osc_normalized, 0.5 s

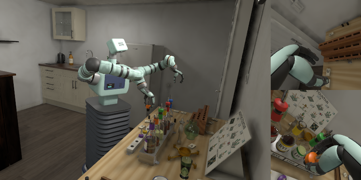R 500 27 1072, 0 0 -100, 97 26 0, 24, tips 13 20 104, 19 56 105, 3 58 105. L 328 478 1161, 0 0 -100, -37 -93 0, 44, tips 13 -11 105, 18 -68 105, 3 -68 106. Base. Camera 1314 -672 1448, -78 57 -25, 57 82 6

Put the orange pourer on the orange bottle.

[0.555, -0.242, 0.234, 0.000, 0.000, 0.000, 0.77, 0.000, 0.000, 0.000, 0.000, 0.000, 0.000, 0.000, 0.000, 0.000, 0.000, 0.000, 0.000, 0.000, 0.000, 0.000, -0.11, 0.000, 0.000, 0.000, 0.000, 0.000, 0.000, 0.000, 0.000, 0.000, 0.000, 0.000, 0.000]
